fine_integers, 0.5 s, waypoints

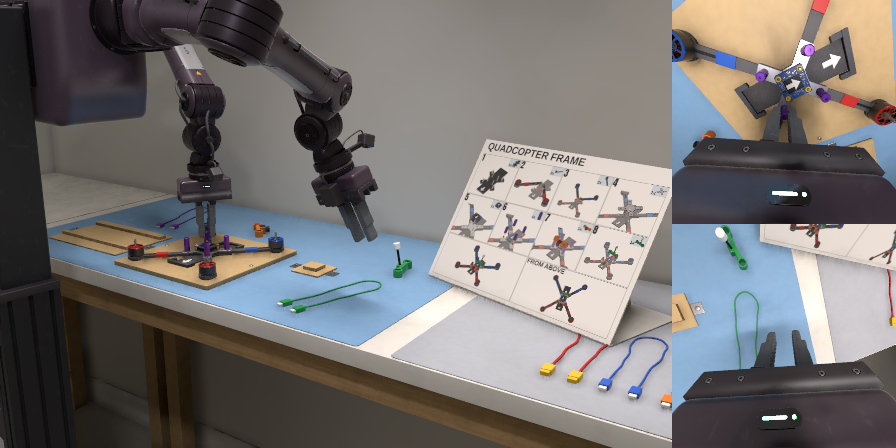R 339 -453 131, 29 -25 -92, -4 -97 25, 22. L 320 -3 53, 0 1 -100, -92 40 0, 10. Base. Camera -601 -1292 494, 69 67 -26, 69 -72 -1
33946,-45306,13098,28550,4,4356,2245,32011,-332,5286,-17178,26208,58,1041,0,0,0

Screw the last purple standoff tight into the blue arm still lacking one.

33934,-45328,13083,28542,1,4348,2246,32061,-368,5386,-151,31387,161,45,1,-11,3
